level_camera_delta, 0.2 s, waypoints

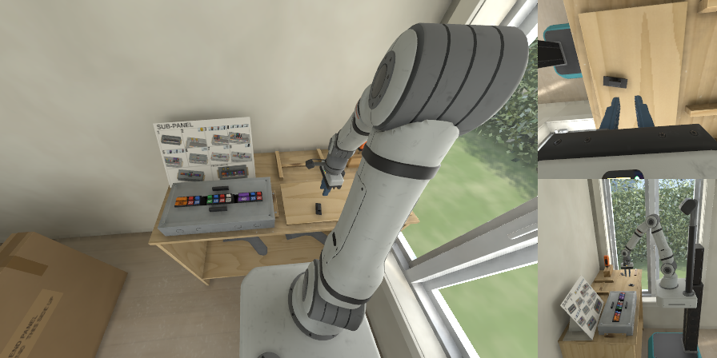R 224 576 442, -1 100 0, -8 0 100, 24. Base. Head -5 49. Camera 694, 0 76 66, 100 0 0

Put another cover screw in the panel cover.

R567500496500500499500 B500500500
